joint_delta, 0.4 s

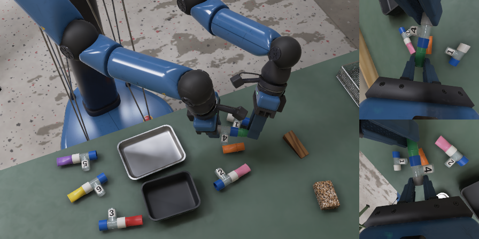R joints -28 37 65 14 -91 160, 590 111 92, 4 29 -96, 76 -64 -16, 25. L joints 7 28 77 26 -93 45, 651 192 98, 25 -40 -88, -68 57 -45, 24. Torso joints 735. Camera 961 -237 935, -45 29 -85, 53 85 1

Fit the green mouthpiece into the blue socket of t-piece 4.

R500500500501503500475 L500501498503498499515
